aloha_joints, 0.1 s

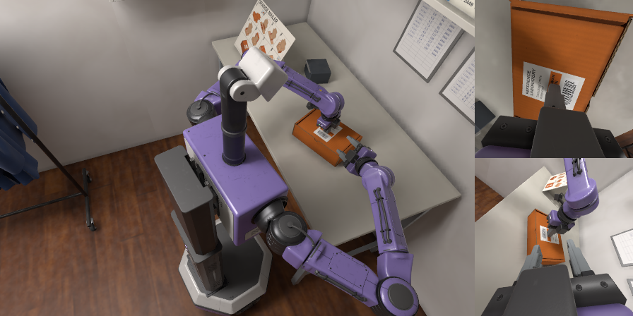R joints 88 71 94 126 -54 -33 -80, 479 -75 239, 33 86 -40, 60 13 79, 50. L joints 103 26 70 89 -69 -85 10, 584 96 93, 27 6 -96, -94 -20 -28, 0. Torso joints 700. Base. Camera -197 -418 1086, 30 48 -82, 86 -51 1
[1.804, 0.462, 1.215, 1.562, -1.206, -1.479, 0.183, 0.00, 1.530, 1.232, 1.634, 2.193, -0.945, -0.573, -1.404, 0.53, 0.700, 0.000, 0.000, 0.000]

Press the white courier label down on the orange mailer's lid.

[1.836, 0.477, 1.206, 1.625, -1.193, -1.488, 0.228, 0.00, 1.531, 1.233, 1.635, 2.195, -0.946, -0.573, -1.403, 0.53, 0.700, 0.000, 0.000, 0.000]
